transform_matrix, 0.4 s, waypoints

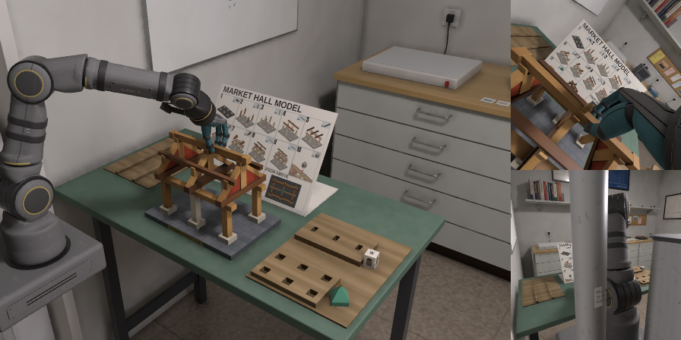R 461 -217 233, 1 4 -100, 100 1 1, 7, tips 12 29 104, 17 49 105, 4 49 105. Base. Camera -396 -1023 803, 69 54 -48, 62 -79 0
matrix: -0.009 1.000 0.015 0.461 0.999 0.008 0.038 -0.217 0.038 0.015 -0.999 0.233; gripper: 0.007; thumb: 0.012 0.029 0.104; index: 0.017 0.049 0.105; middle: 0.004 0.049 0.105
base: 0.000 0.000 0.000

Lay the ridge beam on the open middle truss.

matrix: -0.009 1.000 0.020 0.461 0.999 0.008 0.051 -0.218 0.051 0.020 -0.999 0.224; gripper: 0.000; thumb: 0.013 0.043 0.099; index: 0.017 0.040 0.102; middle: 0.003 0.043 0.103
